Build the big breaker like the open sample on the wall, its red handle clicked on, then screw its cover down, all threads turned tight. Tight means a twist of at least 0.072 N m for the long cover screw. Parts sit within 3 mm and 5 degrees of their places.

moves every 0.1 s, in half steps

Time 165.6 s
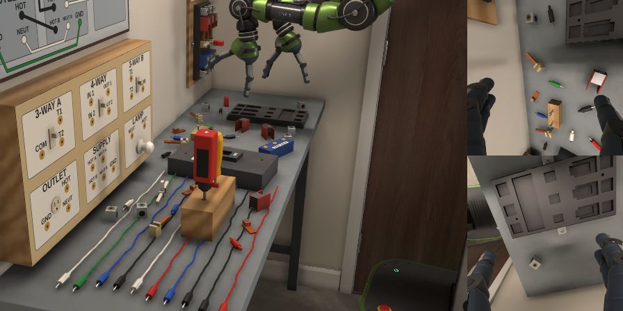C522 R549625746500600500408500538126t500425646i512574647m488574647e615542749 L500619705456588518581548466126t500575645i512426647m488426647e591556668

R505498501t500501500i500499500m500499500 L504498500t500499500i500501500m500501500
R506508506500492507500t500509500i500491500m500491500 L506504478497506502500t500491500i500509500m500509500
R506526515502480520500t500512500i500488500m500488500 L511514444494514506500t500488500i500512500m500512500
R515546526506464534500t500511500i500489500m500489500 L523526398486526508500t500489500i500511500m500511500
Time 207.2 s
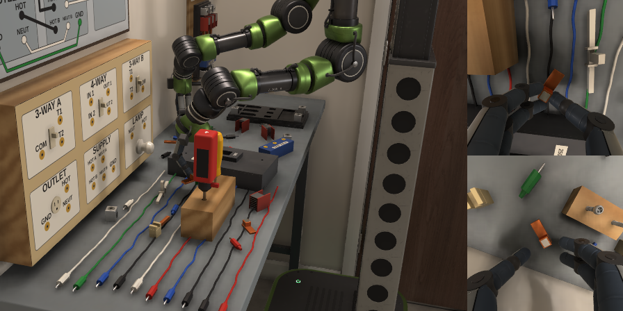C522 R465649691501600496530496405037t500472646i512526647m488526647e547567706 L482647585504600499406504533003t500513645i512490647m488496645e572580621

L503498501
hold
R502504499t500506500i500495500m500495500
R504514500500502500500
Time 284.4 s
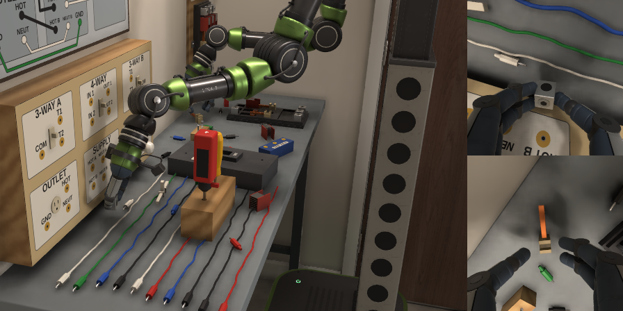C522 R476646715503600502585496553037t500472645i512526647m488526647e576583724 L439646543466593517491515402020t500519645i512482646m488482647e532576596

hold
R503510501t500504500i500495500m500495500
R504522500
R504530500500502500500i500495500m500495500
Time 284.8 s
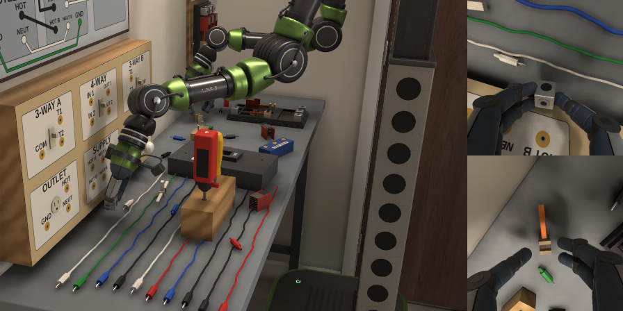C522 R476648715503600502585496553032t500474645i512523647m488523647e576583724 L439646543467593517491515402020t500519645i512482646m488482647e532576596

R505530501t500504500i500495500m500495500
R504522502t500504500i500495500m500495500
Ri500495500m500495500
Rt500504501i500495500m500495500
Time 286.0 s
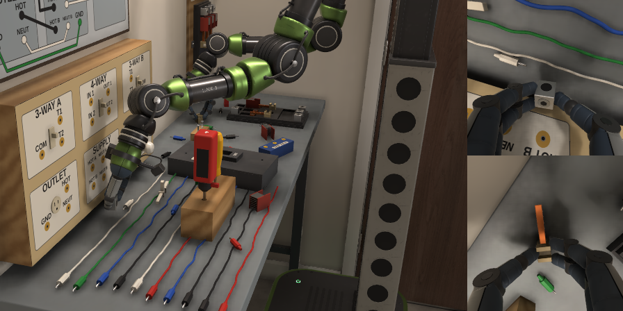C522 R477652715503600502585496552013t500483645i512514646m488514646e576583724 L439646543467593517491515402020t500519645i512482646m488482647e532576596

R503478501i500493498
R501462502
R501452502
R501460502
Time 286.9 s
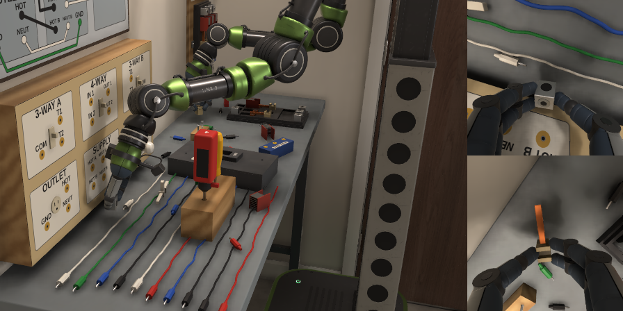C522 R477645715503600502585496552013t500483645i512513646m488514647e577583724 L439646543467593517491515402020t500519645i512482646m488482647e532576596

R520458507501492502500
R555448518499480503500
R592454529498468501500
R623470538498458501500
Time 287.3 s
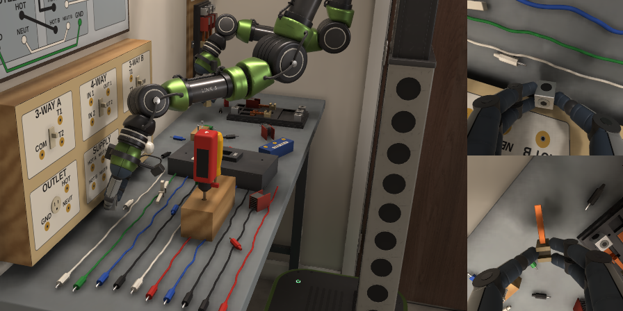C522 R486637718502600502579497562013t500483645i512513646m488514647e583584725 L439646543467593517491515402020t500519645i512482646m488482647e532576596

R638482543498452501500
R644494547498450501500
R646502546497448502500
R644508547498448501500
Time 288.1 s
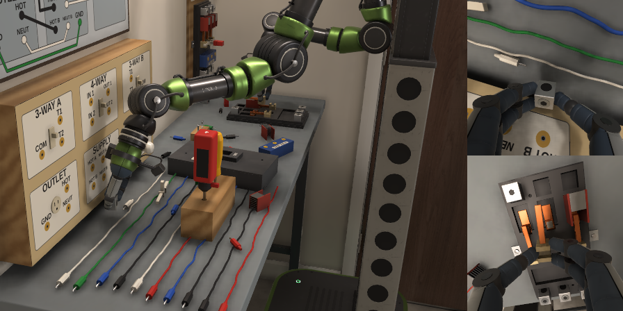C522 R531640732498600500533501594013t500483645i512513646m488514647e616581715 L439646543466593517491515402020t500519645i512482646m488482647e531576596

R560552518499478498500
R528542509501490497500
R512524504
hold
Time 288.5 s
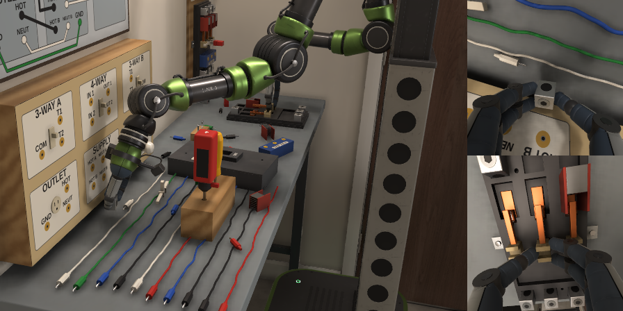C522 R536646733499600500527500596013t500483645i512513646m488514647e618580711 L439646543467593517491515402020t500519645i512482646m488482647e531575596

hold
hold
hold
R503500501500498500500 Lt500493498
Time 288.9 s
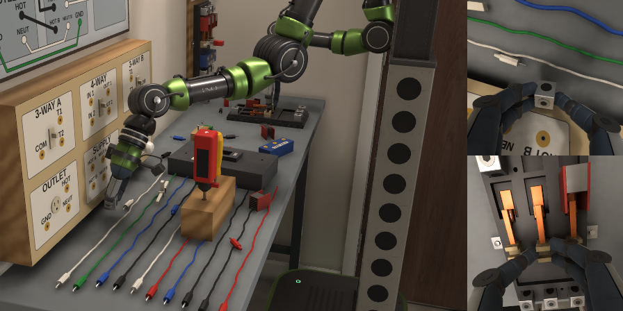C522 R537646733499600500527500596013t500483645i512513646m488514647e618580711 L439646543466593517491515402020t500519645i512482646m488482647e531576596

R504500502502496499500
R504502502
R503506501
R503508501
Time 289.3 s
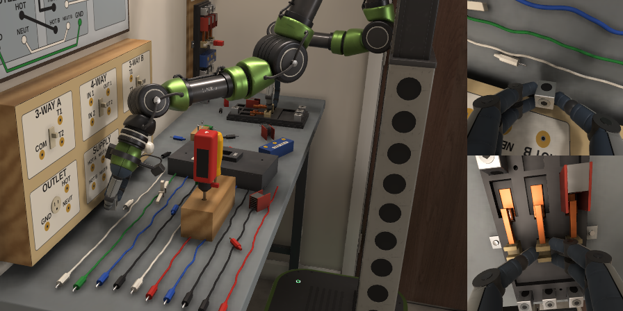C522 R537647733500600501525499597013t500483645i512513646m488514647e618580712 L439646543467593517491515402020t500519645i512482646m488482647e531575596

R503508501
R503506501
hold
hold
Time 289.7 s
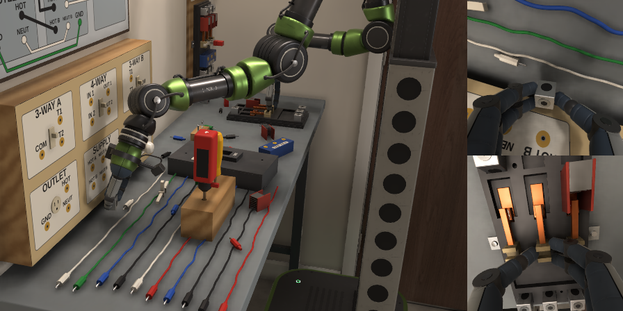C522 R537648733500600501525499597013t500483645i512513646m488514647e618581712 L439646543467593517491515402020t500519645i512482646m488482647e531575596

hold
R502500503t500506498i500495498m500494498
R502502503t500502499i500498499m500498499
Rt500499500i500501500m500501500
Rt500498500i500502500m500502500
R503498501t500498500i500502500m500503500
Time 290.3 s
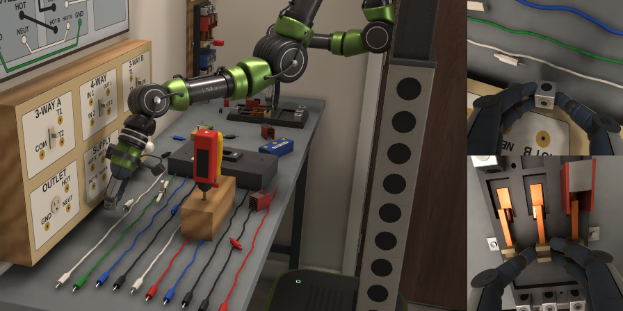C522 R537648734500600501525499597017t500481645i512515647m488515647e618581712 L439646543467593517491515402020t500519645i512482646m488482647e531575596

R503494501m500502500
R503474501i500503500m500503500
R496454505499500503500t500501500m500502500
R470438525498498513500t500501500
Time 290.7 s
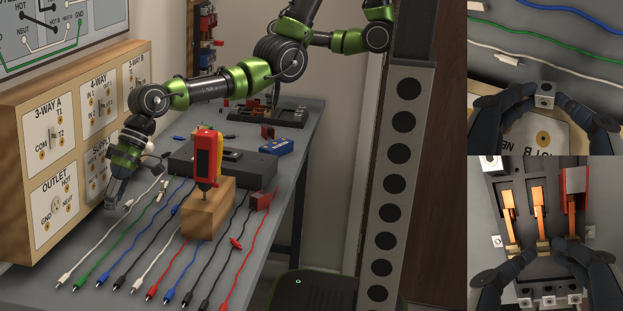C522 R536643734499600501525499597020t500480645i512517647m488518647e618580712 L439646543467593517491515402020t500519645i512482646m488482647e531575596

R441438549498494527500
R413456573500494547500
R398478587502494562500
R392498592505496574500
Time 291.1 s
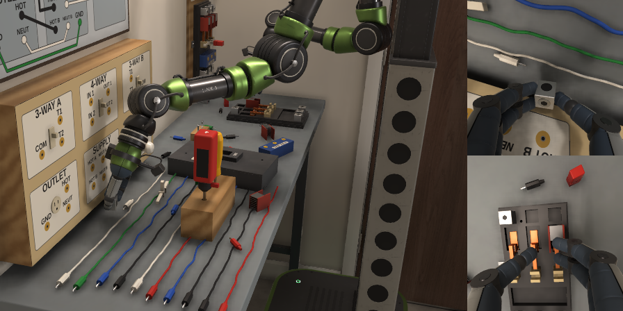C522 R521637745473596500521506598020t500481645i512518647m488518647e611582712 L439646543467593517491515402020t500519645i512482646m488482647e531575596

R391510595509498581500
R393518594511498584500
R395524593511500584500
R401530587510500580500
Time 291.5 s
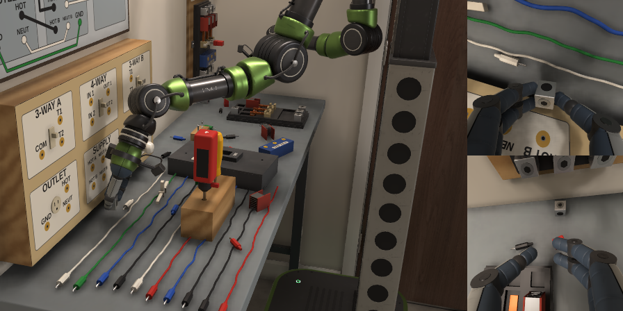C522 R502639760433574503516510598020t500481645i512518647m488518647e603584714 L439646543466593517491515402020t500519645i512482646m488482647e531576596

R410538579508502572500
R434546561507502554500
R458550539505502536500
R481536518
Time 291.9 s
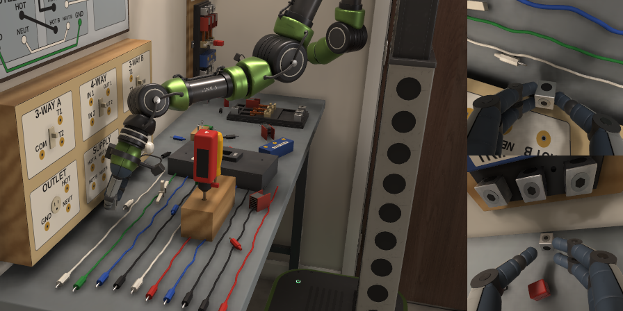C522 R491646770414550506513511598020t500481645i512518647m488518647e594585723 L439646543467593517491515402020t500519645i512482646m488482647e531576596

R495520508
hold
hold
hold
hold
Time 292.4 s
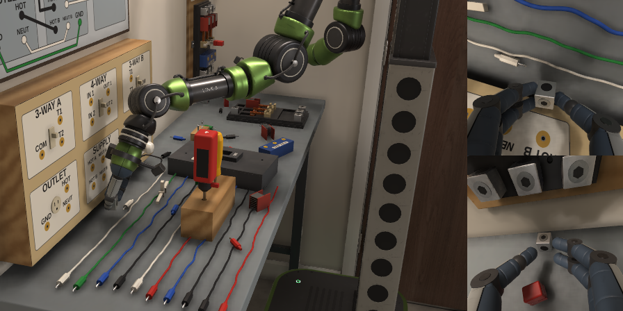C522 R490648770413549507513511599020t500481645i512518647m488518647e592585725 L439646543466593517491515402020t500519645i512482646m488482647e532576596

R500500500t500493500i500507500m500506500
R498500501500498500500
R494502501
R489506502t500498500m500503500
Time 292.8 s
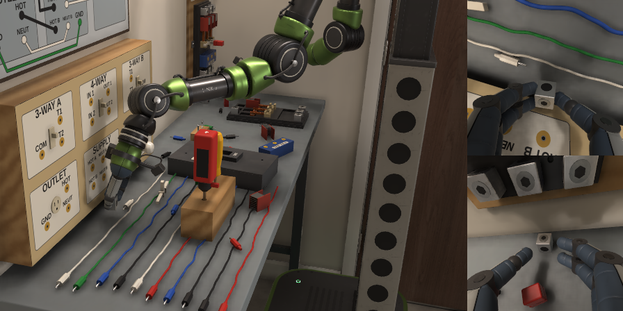C522 R489648770413549506513510599032t500475645i512524647m488524647e592585726 L439646543466593517491515402020t500519645i512482646m488482647e532576596

R485510502
R478512502
R472516503
R468518501
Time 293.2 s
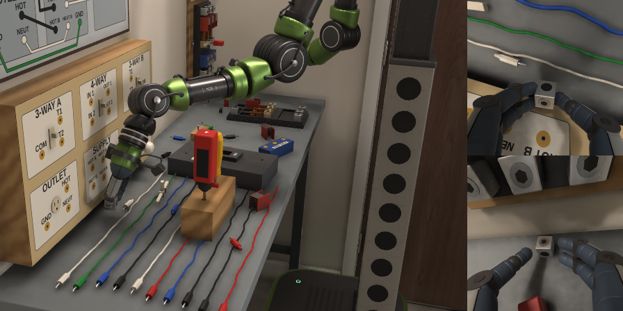C522 R485650770413549506513510599033t500474645i512525647m488525647e589585728 L439646543467593517491515402020t500519645i512482646m488482647e532576596

R467518503
R472516500
R482510501
hold
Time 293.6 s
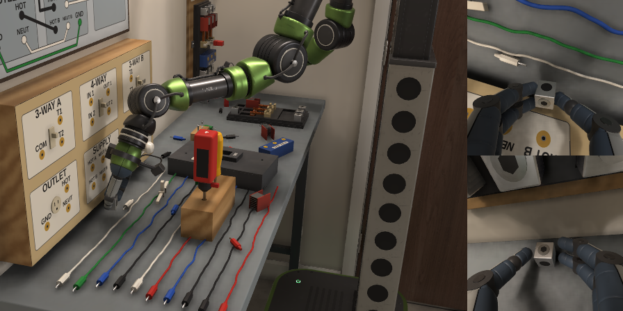C522 R481653771413549506513511599033t500474645i512525647m488525647e585584732 L439646543467593517491515402020t500519645i512482646m488482647e532576596

hold
R501498502
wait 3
Rt500504500i500496500m500496500
Rt500505500i500495500m500495500
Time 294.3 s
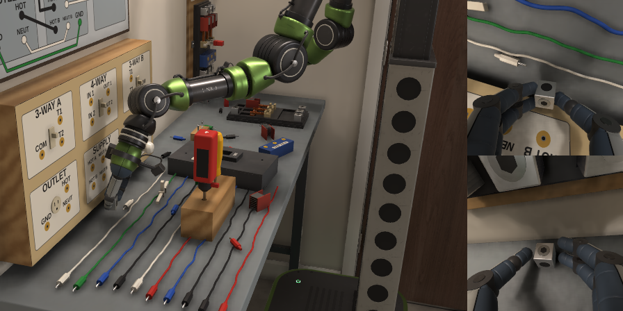C522 R481653771413549506513510599032t500475645i512524647m488524647e585584733 L439646543467593517491515402020t500519645i512482646m488482647e532576596

Rt500505500i500495500m500495500
Rt500505500i500495500m500495500
Rt500505500i500495500m500495500
Rt500500499i500495500m500499500
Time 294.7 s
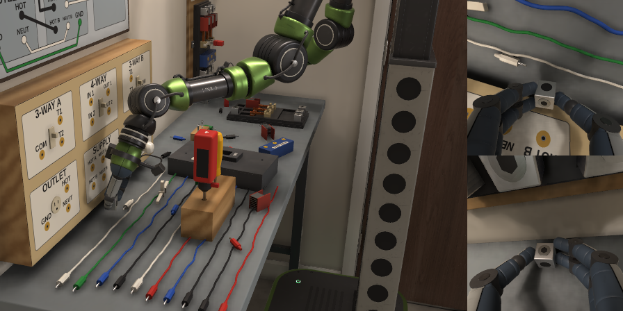C522 R481653771413549506513510599022t500480646i512519647m488519647e585584733 L439646543466593517491515402020t500519645i512482646m488482647e532576596

Rt500503499i500498499m500498499
Rt500506498i500496498m500495498
Rt500510497i500495498m500493498
Ri500494498m500493498
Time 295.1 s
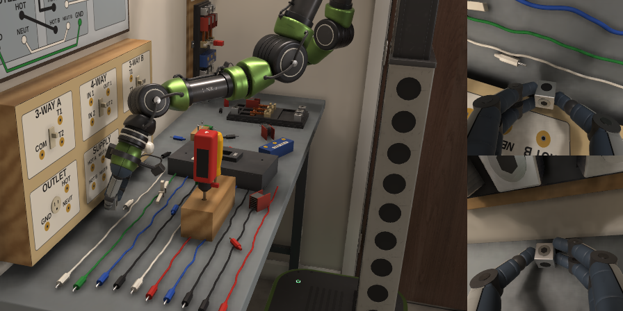C522 R481653771413549506513510599021t500481645i512518647m488519647e585584733 L439646543467593517491515402020t500519645i512482646m488482647e532576596

Ri500493498
Rm500492498
hold
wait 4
R503494501
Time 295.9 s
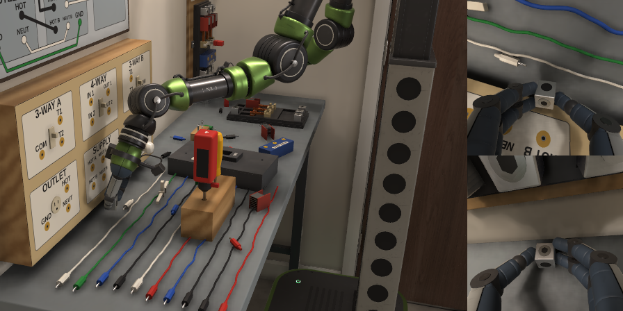C522 R481653771413549506513510599020t500481645i512518647m488519647e585584732 L439646543467593517491515402020t500519645i512482646m488482647e532576596

R502490499500498500500
R502486487500490500500
R502486473498478501500t500506498i500495498m500493497
R502490457498466501500t500503499i500499499
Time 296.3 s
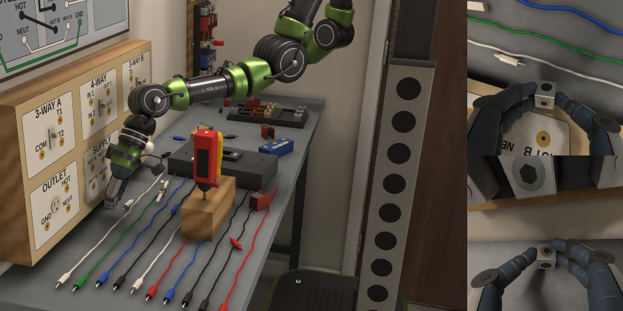C522 R481651768413549500506511599017t500483645i512515646m488518647e585584732 L439646543466593517491515402020t500519645i512482646m488482647e532576596

R502494445498458501500
R503498438500452500500m500494498
R503498431500448500500t500504499
R502498429500446500500
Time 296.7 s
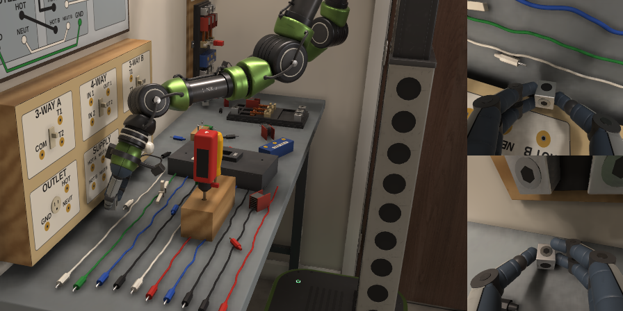C522 R481651757416549477479511597018t500482645i512515645m488518646e581583736 L439646543467593517491515402020t500519645i512482646m488482647e532576596

R501500427500446500500
R503500431500446500500t500505499i500499500m500493498
R501498436500450500500t500506498
R501498443500456500500t500505499
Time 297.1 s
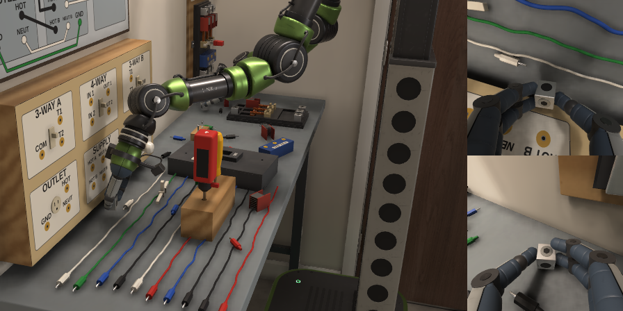C522 R481651745426549453452510587017t500483645i512516646m488518647e573581740 L439646543467593517491515402020t500519645i512482646m488482647e532576596

R502498452500464500500t500504499m500494498
R502504468500476500500m500493498
R502508485i500499500
R501512495
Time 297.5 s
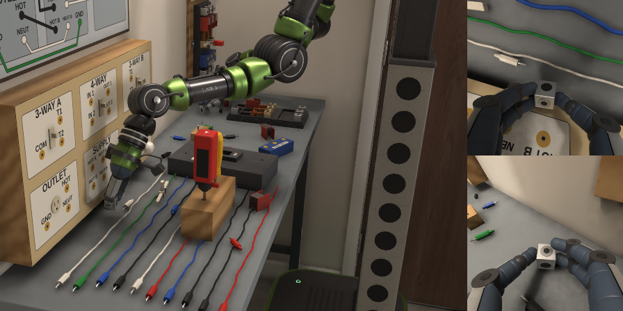C522 R481652739433549444441510580018t500483645i512516646m488519647e567579743 L439646543467593517491515402020t500519645i512482646m488482647e532576596

R502508499500498500500
hold
Rt500505498
Rt500506498m500492497
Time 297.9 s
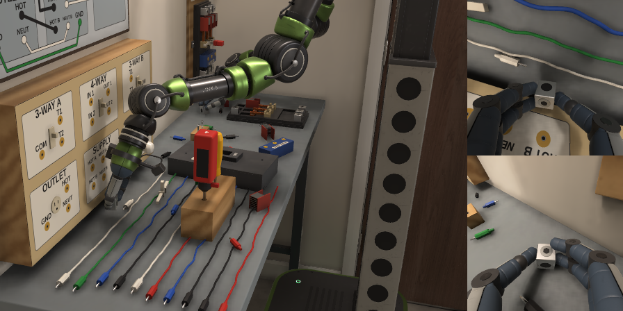C522 R481652739433548443440510579017t500483645i512515646m488518647e566579744 L439646543466593517491515402020t500519645i512482646m488482647e532576596

Rt500507498i500498500m500491497
hold
hold
R503498501500500500500
